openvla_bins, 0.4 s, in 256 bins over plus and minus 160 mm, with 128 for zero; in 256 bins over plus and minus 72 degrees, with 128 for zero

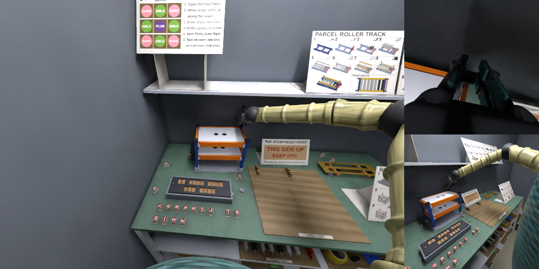R 284 -93 969, 2 7 100, 100 1 -2, 26. Base. Camera 805, 0 -81 -58

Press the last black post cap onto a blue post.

128 125 126 128 128 128 30 128 128 128
